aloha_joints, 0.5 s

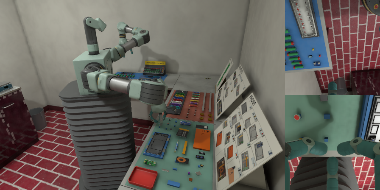R joints 91 43 -111 126 -127 87 23, 386 -182 846, 0 0 -100, -80 -60 0, 17, tips 0 -17 133, 14 8 133, -15 8 133. L joints 109 24 63 108 22 128 87, 165 588 1122, 0 0 -100, 0 -100 0, 142, tips 0 82 147, 71 -41 147, -71 -41 147. Torso joints 348. Base. Camera 281 -1075 1450, 2 91 -42, 100 -4 -6
[1.904, 0.411, 1.099, 1.882, 0.377, 2.229, 1.510, 1.00, 0.000, 0.082, 0.147, 0.071, -0.041, 0.147, -0.071, -0.041, 0.147, 1.594, 0.745, -1.931, 2.199, -2.214, 1.525, 0.394, 0.12, 0.000, -0.017, 0.133, 0.014, 0.008, 0.133, -0.015, 0.008, 0.133, 0.348, 0.000, 0.000, 0.000]

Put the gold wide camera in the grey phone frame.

[1.906, 0.411, 1.097, 1.884, 0.376, 2.227, 1.508, 1.00, 0.000, 0.082, 0.147, 0.071, -0.041, 0.147, -0.071, -0.041, 0.147, 1.541, 0.570, -1.896, 2.077, -2.217, 1.527, 0.445, 0.12, 0.000, -0.017, 0.133, 0.014, 0.008, 0.133, -0.015, 0.008, 0.133, 0.348, 0.000, 0.000, 0.000]
